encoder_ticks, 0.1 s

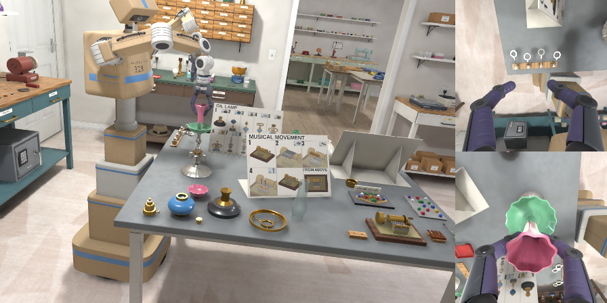R joints 114 9 -119 75 -72 29 -21, 462 -169 317, 0 1 -100, -100 8 0, 22, tips 0 -20 145, 0 19 145. L joints 143 42 -121 130 -72 32 -93, 300 289 392, 0 1 -100, 9 -100 -1, 52, tips 0 35 145, 0 -34 146. Torso joints 588. Base. Camera 816 -1772 766, -12 92 -36, 98 17 10
3343,2156,695,2896,1233,2374,1804,22,0,-20,145,0,19,145,3671,2530,670,3526,1230,2416,995,52,0,35,145,0,-34,146,588,0,0,2048

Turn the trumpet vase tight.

3334,2162,718,2890,1209,2359,2132,7,0,6,132,0,-17,125,3672,2529,671,3527,1230,2416,997,51,0,35,145,0,-34,146,588,0,0,2048
